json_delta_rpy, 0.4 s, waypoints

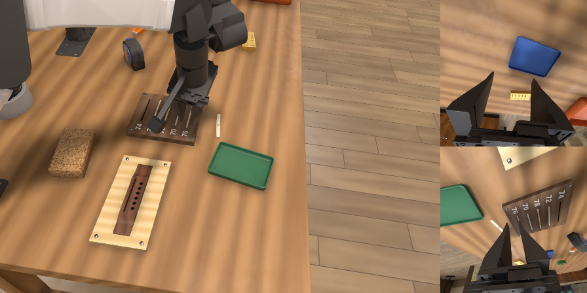R 422 -57 68, 1 25 -97, -98 21 5, 20. L 400 293 111, 2 2 -100, 4 100 2, 75. Camera 488 -528 563, 1 64 -77, 100 7 7

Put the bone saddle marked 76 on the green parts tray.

{"right": {"position": {"x": 6.5, "y": 52.3, "z": -16.7}, "rotation": {"roll": 1.6, "pitch": -1.9, "yaw": 10.3}}}
